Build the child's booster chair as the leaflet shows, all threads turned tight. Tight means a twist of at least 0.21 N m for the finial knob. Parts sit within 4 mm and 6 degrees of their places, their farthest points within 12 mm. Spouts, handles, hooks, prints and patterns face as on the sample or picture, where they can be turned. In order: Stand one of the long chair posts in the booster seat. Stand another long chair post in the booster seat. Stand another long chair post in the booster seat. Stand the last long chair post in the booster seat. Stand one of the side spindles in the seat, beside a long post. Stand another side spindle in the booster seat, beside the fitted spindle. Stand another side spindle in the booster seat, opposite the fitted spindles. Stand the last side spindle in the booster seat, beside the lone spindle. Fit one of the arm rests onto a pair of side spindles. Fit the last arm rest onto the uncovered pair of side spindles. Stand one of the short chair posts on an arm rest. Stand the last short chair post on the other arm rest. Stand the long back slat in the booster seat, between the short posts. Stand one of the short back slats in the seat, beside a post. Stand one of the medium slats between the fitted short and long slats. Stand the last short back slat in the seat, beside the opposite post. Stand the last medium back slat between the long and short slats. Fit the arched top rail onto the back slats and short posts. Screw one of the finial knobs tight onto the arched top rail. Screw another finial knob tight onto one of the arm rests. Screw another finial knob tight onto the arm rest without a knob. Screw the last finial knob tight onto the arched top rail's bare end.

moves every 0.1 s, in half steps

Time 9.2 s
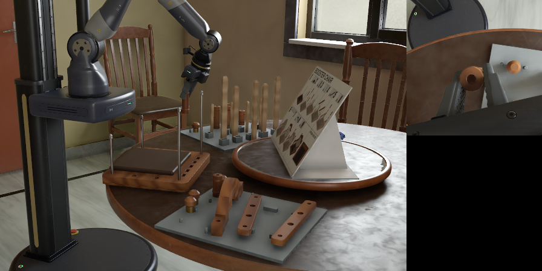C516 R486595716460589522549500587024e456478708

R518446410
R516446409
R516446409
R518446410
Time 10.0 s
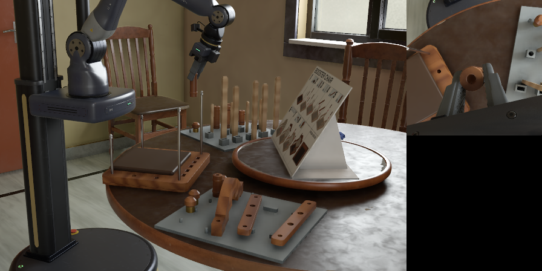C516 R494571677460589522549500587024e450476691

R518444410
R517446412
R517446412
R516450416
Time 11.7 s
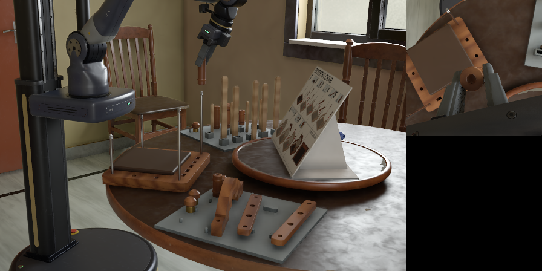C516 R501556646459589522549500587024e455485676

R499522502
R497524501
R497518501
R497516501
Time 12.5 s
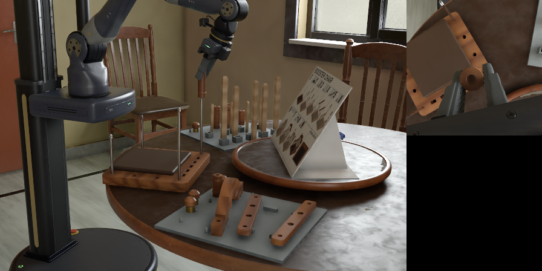C516 R501568646459589522549500587024e457488675

R497574501
R498582499
R498584499
R498582499
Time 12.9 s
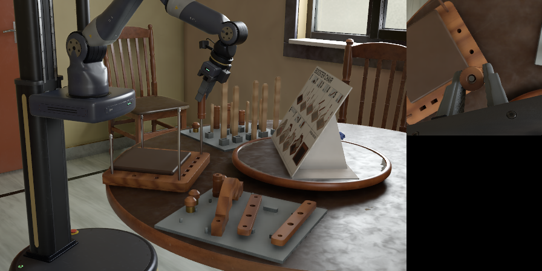C516 R501585646459589522549500587024e461494672

R497582501
R497582501
R497578501
R497566501
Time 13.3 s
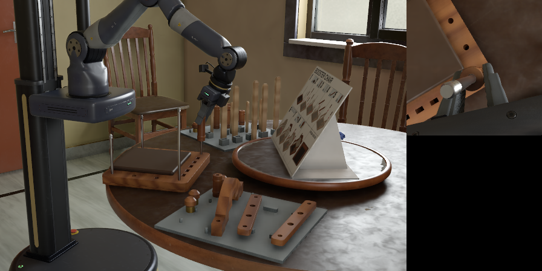C516 R501603646459589522549500587024e466503669

R499552502
R500536500
R498524499
R498510499
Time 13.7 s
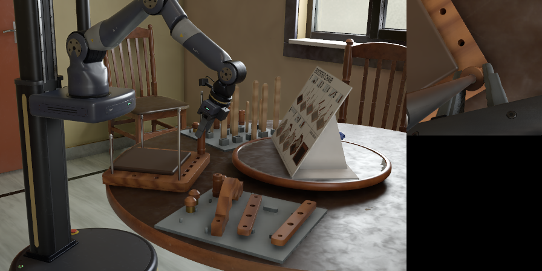C516 R501612646459589522549500587024e468508668

hold
hold
R499500502500500500511
hold
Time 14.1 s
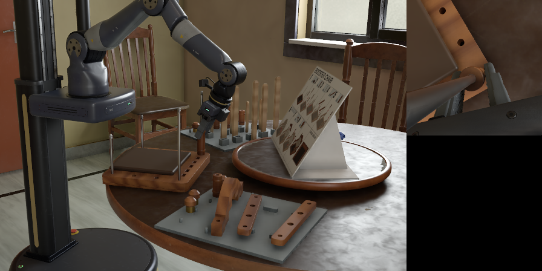C516 R501613646459588522548500587032e469508668

hold
hold
hold
hold
R498482499
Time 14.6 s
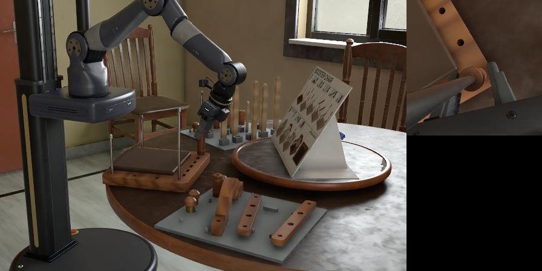C516 R501613646459589522549500587035e469508668

R498462499
R497440501
R497422501498500499506
R497406501
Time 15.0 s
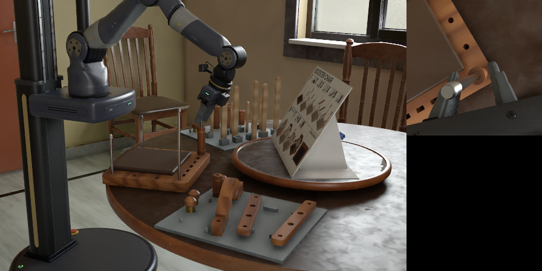C516 R501598646460589522549501587041e465501670

R497396501
R500392504
R500394512
R502408527499498497500
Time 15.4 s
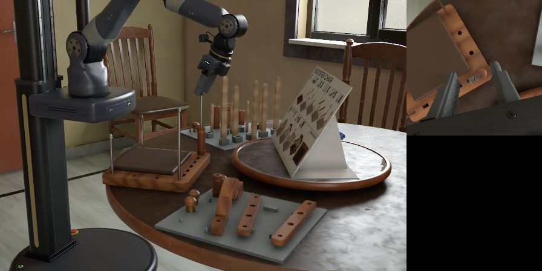C516 R502576648460589521548501587041e459491674

R504426547499496494500
R507454572495494492500
R510482591495494490500
R514508600496492488500
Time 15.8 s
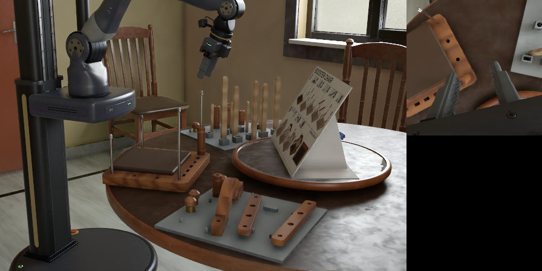C516 R504568665465592516544501590041e454481685

R514524603494492487500
R514530600494492487500
R512530599496494488500
R513532602497494486500
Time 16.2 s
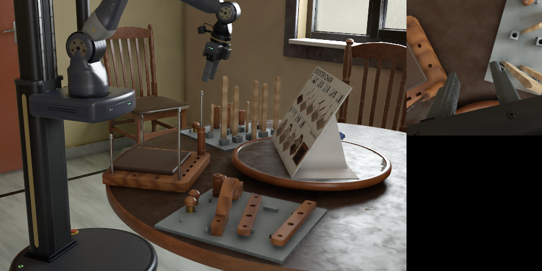C516 R507575687473596510539501592041e452476696

R514532600497492486500
R514532600497492486500
R513532602497492486500
R513530602497492486500
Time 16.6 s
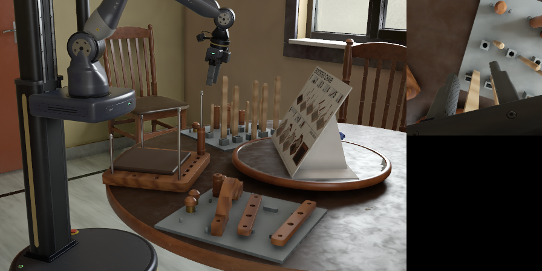C516 R510582709483598506533501594041e452475707

R513530602497492486500
R514530600497494486500
R514532600497494486500
R515538598497492486500
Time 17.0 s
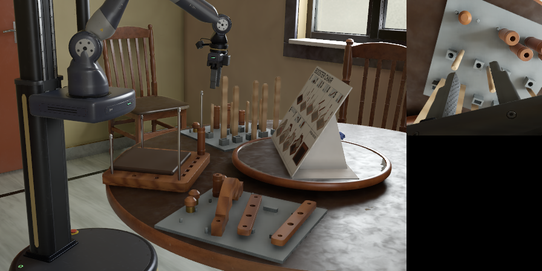C516 R514590731492600501528501596041e454477718

R512542592497492486500
R509550576499494490500
R508554556500496493500
R503546530500498496500
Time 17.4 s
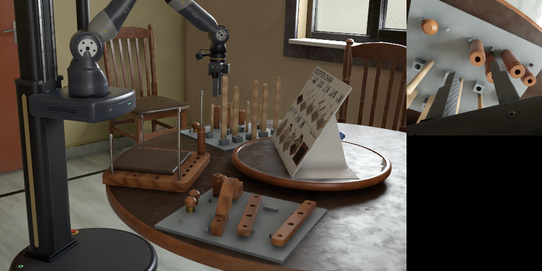C516 R516601746499600499524501597041e459482728

R498532511
R498516499
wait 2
R498498499
hold
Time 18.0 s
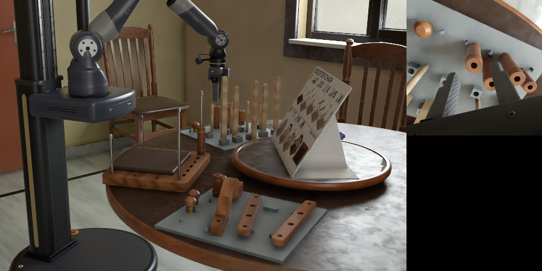C516 R516604747499600500524500597041e461485729

hold
hold
R499498497
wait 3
R497516498
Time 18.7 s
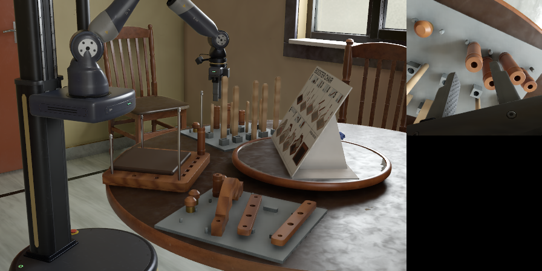C516 R517604747499600500524500597041e461485729

R497536498
R498548499
R498550499
R497544501
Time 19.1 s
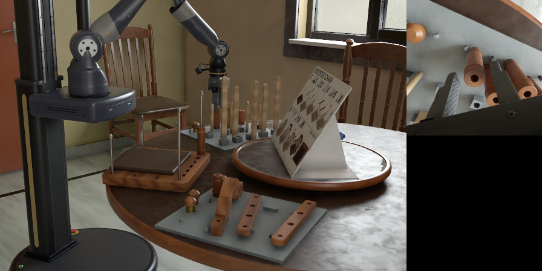C516 R516615747499600500524501597041e465490731

R498534499
R498518499
hold
hold
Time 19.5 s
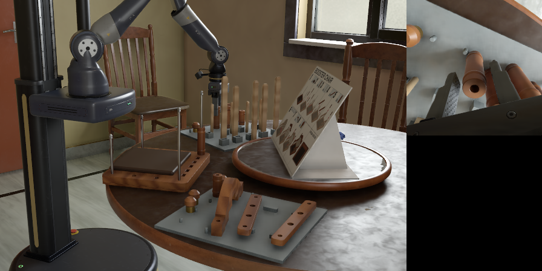C516 R516619747499600500524500597041e468493731

R498496499500500500460
hold
hold
hold
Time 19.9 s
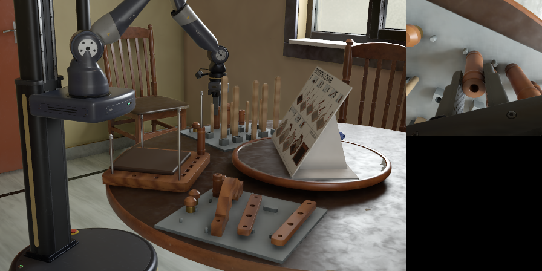C516 R516618747499600500524501597025e468493731

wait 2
R498482499
R498466499
R494460494
R488462485
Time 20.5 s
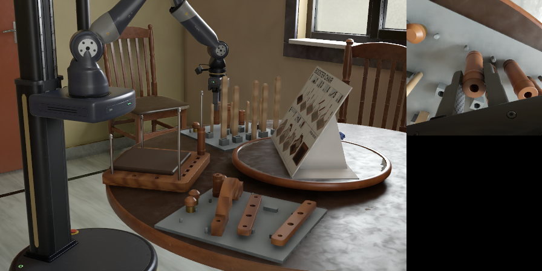C516 R516613746499600500524500597025e465489730

R476462466
R461464445
R450466429
R443466418
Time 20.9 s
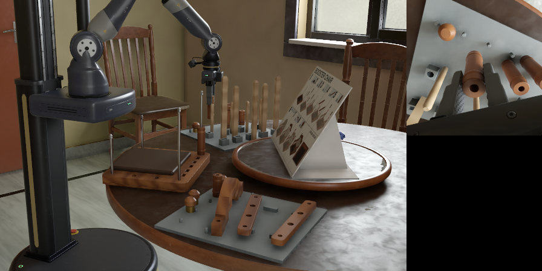C516 R509605736499600500524500597025e458480724

R439466413
R440468414
R440466414
R439466416
